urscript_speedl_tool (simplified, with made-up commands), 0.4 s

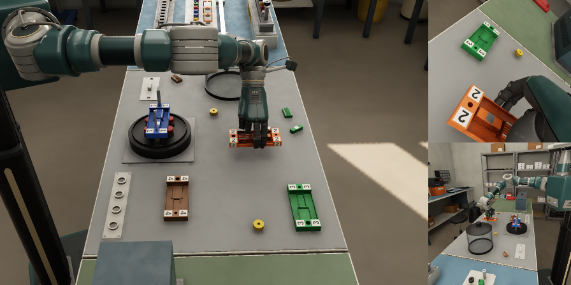R 116 770 939, 1 100 0, 1 0 -100, 53, tips 15 14 124, 24 81 125, 6 81 125, -9 40 61, -21 40 55. Base. Camera 832, 0 65 76, 100 0 0

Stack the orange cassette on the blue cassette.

speedl(in_tool([-0.207, -0.033, -0.236, 0.00, 0.00, 1.17]), a=5)
rq_move(155)
set_thumb([0.000, 0.000, 0.000])
set_index([0.000, 0.000, 0.000])
set_middle([0.000, 0.000, 0.000])
set_ring([-0.002, 0.000, -0.010])
set_little([-0.001, 0.000, -0.004])
set_base([0.000, 0.000, 0.000])
